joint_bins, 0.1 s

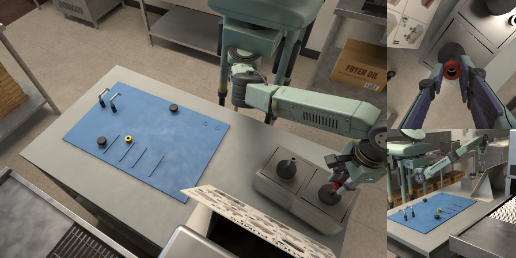R joints -17 122 -87 56 -64 110 138, 606 440 1119, 0 0 -100, -87 -50 0, 24. Torso joints 615. Base. Camera 1031 275 1774, -49 -33 -81, -50 86 -5

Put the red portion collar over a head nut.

128 128 128 129 128 128 128 30 128 128 128 128
